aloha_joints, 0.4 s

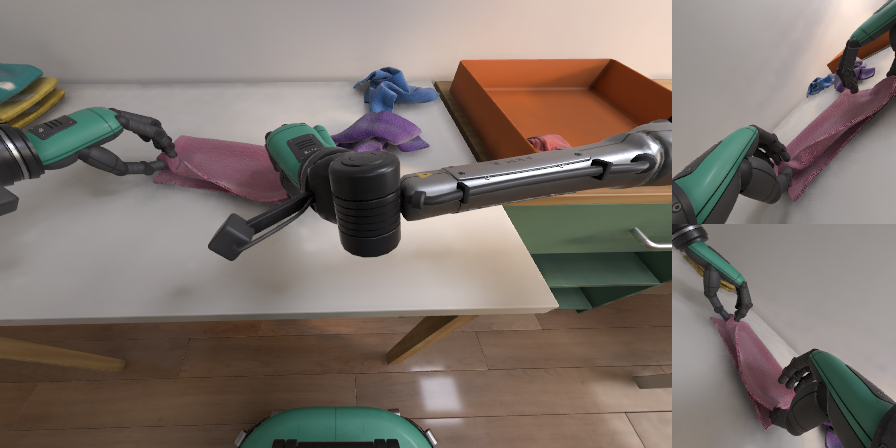R joints 116 32 -97 129 23 -69 87, 524 75 829, 43 22 -87, 77 41 48, 33, tips 15 23 124, 21 71 125, 4 71 125, -12 71 122, -27 73 109. L joints 56 102 -43 124 118 -12 -26, 562 288 830, 42 -26 -87, -75 44 -49, 10, tips 16 -43 120, 21 -67 124, 4 -69 124, -12 -70 122, -28 -72 109. Torso joints 81. Base. Head 0 32. Camera 245 0 1087, 59 0 -80, 0 -100 0
[0.971, 1.782, -0.754, 2.162, 2.063, -0.208, -0.447, 0.11, 0.016, -0.043, 0.120, 0.021, -0.067, 0.124, 0.004, -0.069, 0.124, -0.012, -0.070, 0.122, -0.028, -0.072, 0.109, 2.016, 0.559, -1.699, 2.257, 0.396, -1.204, 1.515, 0.34, 0.015, 0.023, 0.124, 0.021, 0.071, 0.125, 0.004, 0.071, 0.125, -0.012, 0.071, 0.122, -0.027, 0.073, 0.109, 0.081, 0.000, 0.000, 0.000, -0.001, 0.559]

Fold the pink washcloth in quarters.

[0.844, 1.806, -0.561, 2.164, 1.897, -0.358, -0.215, 0.33, 0.015, -0.023, 0.125, 0.021, -0.070, 0.125, 0.004, -0.070, 0.125, -0.012, -0.071, 0.122, -0.028, -0.073, 0.109, 2.083, 0.537, -1.672, 2.222, 0.628, -1.189, 1.432, 0.35, 0.015, 0.021, 0.125, 0.021, 0.071, 0.125, 0.004, 0.071, 0.125, -0.013, 0.071, 0.122, -0.028, 0.072, 0.109, 0.080, 0.000, 0.000, 0.000, -0.001, 0.559]
